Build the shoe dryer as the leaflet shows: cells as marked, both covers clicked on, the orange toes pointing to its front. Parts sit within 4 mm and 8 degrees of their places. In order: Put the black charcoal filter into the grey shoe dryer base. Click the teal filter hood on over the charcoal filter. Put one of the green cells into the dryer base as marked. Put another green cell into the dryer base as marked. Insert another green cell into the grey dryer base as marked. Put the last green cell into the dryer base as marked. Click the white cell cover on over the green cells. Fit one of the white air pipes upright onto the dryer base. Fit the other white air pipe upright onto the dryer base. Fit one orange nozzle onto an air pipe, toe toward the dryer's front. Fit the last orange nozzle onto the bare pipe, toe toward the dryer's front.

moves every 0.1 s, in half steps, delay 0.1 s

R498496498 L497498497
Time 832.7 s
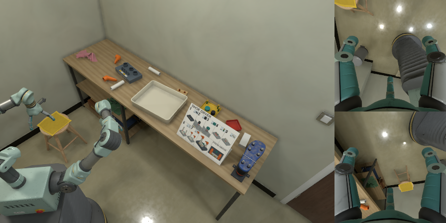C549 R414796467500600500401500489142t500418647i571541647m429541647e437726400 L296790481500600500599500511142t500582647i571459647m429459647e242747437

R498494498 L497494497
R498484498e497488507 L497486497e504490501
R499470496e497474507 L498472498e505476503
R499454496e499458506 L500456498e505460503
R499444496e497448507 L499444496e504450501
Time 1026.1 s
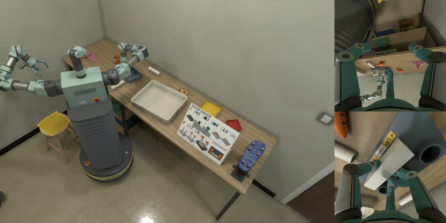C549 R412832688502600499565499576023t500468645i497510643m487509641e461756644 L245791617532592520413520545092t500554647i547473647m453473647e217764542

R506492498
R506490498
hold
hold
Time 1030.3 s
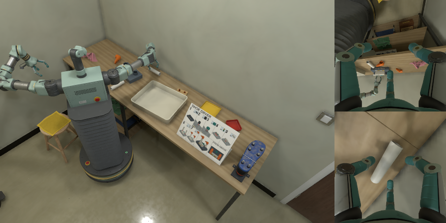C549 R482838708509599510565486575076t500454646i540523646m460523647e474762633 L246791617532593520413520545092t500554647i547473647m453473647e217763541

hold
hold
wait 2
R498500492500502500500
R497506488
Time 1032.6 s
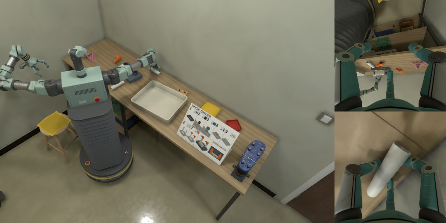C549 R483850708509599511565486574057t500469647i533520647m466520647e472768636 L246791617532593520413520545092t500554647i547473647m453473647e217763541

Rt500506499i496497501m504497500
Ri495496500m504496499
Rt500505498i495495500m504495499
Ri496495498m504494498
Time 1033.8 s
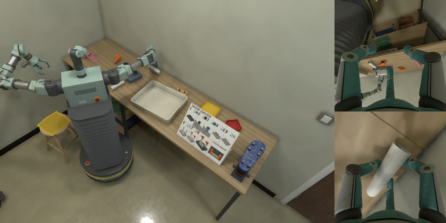C549 R481842708508599509567488573053t500469647i530518646m468518646e473763635 L251789621531592522417515554065t500540647i535480647m464479647e217763545

R402430477483532521500 L566482536517530510500t500499500i498501500m502501500
R387438473481536522500 L566480536520532511500t500488497i486508496m514508496
R380446471479536522500 L566480536519532509500t500503501i504497502m496498502
R378448471479536520500 L566480536517532510500t500503501
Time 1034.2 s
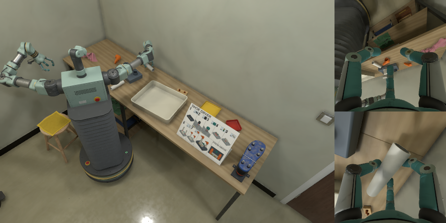C549 R463831704496600499581504558053t500469647i530518646m468518646e472757636 L263786628530592526428504569043t500531645i525486644m475485644e219763554

R378452471476536519500 L568480535518530512500i507496502
R378452471474536518500 L568482535518530512500
R376456470474536518500 L568482535518530512500
R376456472474536518500 L568482535518532512500
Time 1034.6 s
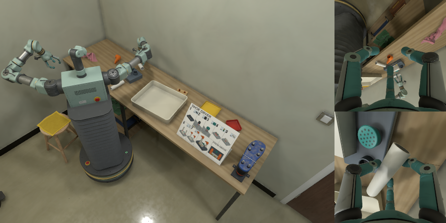C549 R441823699484598486590520538052t500469647i530518646m468518646e467754639 L275784634529591530442491581057t500537646i532482646m468482647e222761565

R376456472471534516500 L568480535518532512500
R376456472471534514500 L568480535518530514500
R376458470468534513500 L568482535516530514500
R376460470468534513500 L568482535516530514500
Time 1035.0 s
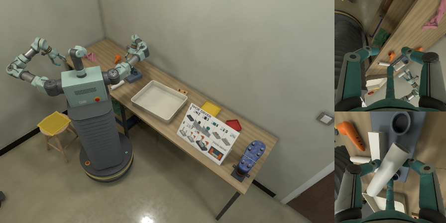C549 R419816694471592475593533513052t500469647i530518646m468518646e461753643 L287781641527590534459479589057t500537646i532482646m468482647e227759575

R376460472468532511500 L570482535516530514500
R376460472468532511500 L569482533516530514500
R374460473465530510500e442502531 L567482533516530514500
R374462471465530510500e442504531 L567482533516530514500
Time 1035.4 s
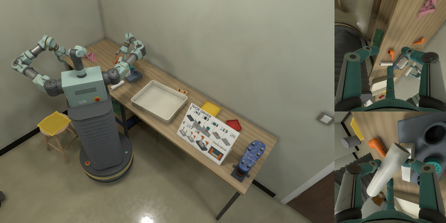C549 R397809690459584464591539488052t500469647i530518646m468518646e453754648 L299778648526589537479467592057t500537646i532482646m468482647e234755585

R374462473463530508500e438506530 L568480535517530516500
R374462473462528506500 L568482535517530516500
R374464473462528504500 L569482533517530516500
R374464471462526504500 L569482533517530516500
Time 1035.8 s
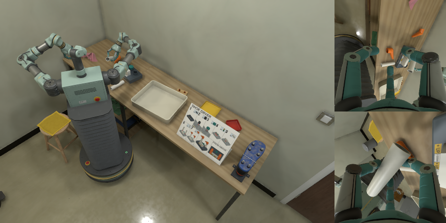C549 R375803685449573454586537464052t500469647i530518646m468518646e443755653 L311775655525588541499457590057t500537646i532482646m468482647e242750595

R374466471460526505500 L569482533515530517500
R374466473460524505500 L567482533515528517500
R379468473459522503500 L565484532515528517500
R385472474463520502500 L562484529515526517500
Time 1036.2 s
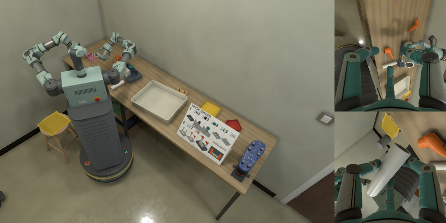C549 R355798681442561446579529446052t500469647i530518646m469518646e435757656 L321773660523587544517451586057t500537646i532482646m468482647e249747601

R404480477469516500500 L552486523512522513500
R429488482478512502500 L538488517509516510500
R459494488486506502500 L521492509
hold
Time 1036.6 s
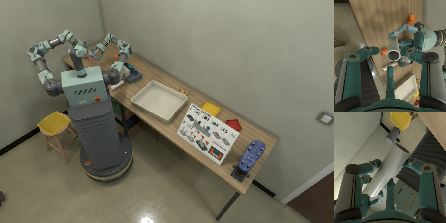C549 R339795678436550442574518435052t500469647i530518646m469518646e423761659 L330771665522585547532448579057t500537646i532482646m468482647e258742606

hold
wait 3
L498498494
R500498494 L496498495
hold
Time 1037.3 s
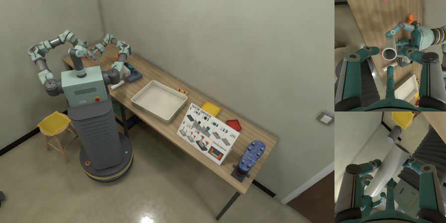C549 R338795678436549441573518434052t500469647i530518646m469518646e422762659 L331771665522585547532448579057t500537646i532482646m468482647e258742606

hold
hold
L502514508502500499500
L505530517501502498500
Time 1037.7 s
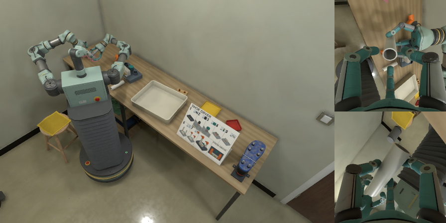C549 R338795678436549441573518434052t500469647i530518646m469518646e423762659 L330771665523585547532448579057t500537646i532482646m468482647e258742606

L508540523
L510536520
R499496496 L510530514e513536515
L507524511e509526510
